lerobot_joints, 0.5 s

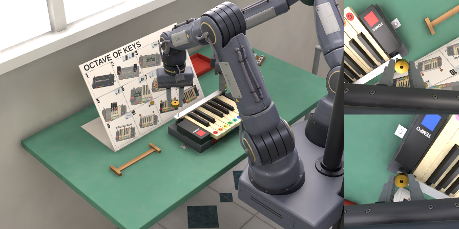R joints 10 48 45 97 -54 69 -157, 465 -77 84, 0 0 -100, -56 83 0, 25. L joints -26 29 -18 99 -14 58 158, 460 164 130, -1 1 -100, 62 78 0, 25. Torso joints 469. Base. Camera -578 1160 1132, 59 -56 -59, -70 -72 -2
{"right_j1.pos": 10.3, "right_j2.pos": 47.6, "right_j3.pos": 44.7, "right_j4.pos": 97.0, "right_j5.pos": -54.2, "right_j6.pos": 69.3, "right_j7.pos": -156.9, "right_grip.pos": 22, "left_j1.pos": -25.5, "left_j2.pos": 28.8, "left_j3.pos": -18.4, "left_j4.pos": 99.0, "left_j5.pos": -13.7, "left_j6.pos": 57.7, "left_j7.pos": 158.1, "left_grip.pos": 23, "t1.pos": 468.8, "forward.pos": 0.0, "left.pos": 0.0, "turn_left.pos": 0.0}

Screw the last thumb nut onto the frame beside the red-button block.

{"right_j1.pos": 10.3, "right_j2.pos": 47.6, "right_j3.pos": 44.6, "right_j4.pos": 97.0, "right_j5.pos": -54.3, "right_j6.pos": 69.3, "right_j7.pos": -156.8, "right_grip.pos": 13, "left_j1.pos": -26.1, "left_j2.pos": 32.8, "left_j3.pos": -18.3, "left_j4.pos": 98.5, "left_j5.pos": -12.5, "left_j6.pos": 54.5, "left_j7.pos": 161.0, "left_grip.pos": 14, "t1.pos": 468.8, "forward.pos": 0.0, "left.pos": 0.0, "turn_left.pos": 0.0}
